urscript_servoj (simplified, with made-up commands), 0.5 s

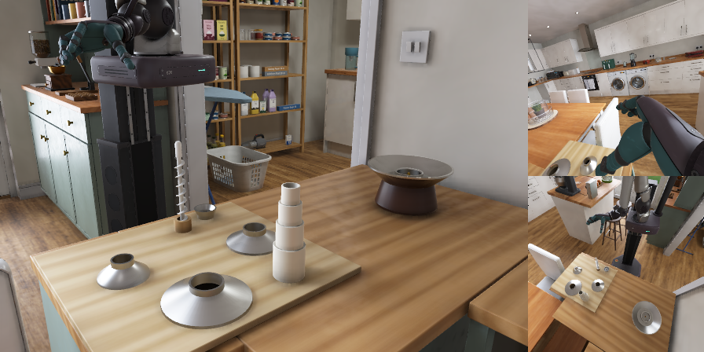R joints 79 20 26 152 12 -64 43, 292 -315 355, 73 -36 -58, -25 -93 26, 96, tips 15 -12 123, 21 106 124, 4 106 125, -13 107 122, -28 104 102. Torso joints 863. Camera 1086 -808 393, -59 75 -31, 79 62 0
servoj([1.3749, 0.3564, 0.4540, 2.6531, 0.2176, -1.1211, 0.7494])
rq_move(0)
set_thumb([0.015, -0.012, 0.123])
set_index([0.021, 0.106, 0.124])
set_middle([0.004, 0.106, 0.125])
set_ring([-0.013, 0.107, 0.122])
set_little([-0.028, 0.104, 0.102])
set_torso([0.863])

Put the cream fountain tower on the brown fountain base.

servoj([1.3739, 0.3581, 0.4542, 2.6519, 0.2193, -1.1218, 0.7485])
rq_move(58)
set_index([0.016, 0.106, 0.124])
set_middle([0.006, 0.046, 0.087])
set_ring([-0.011, 0.041, 0.089])
set_little([-0.022, 0.050, 0.099])
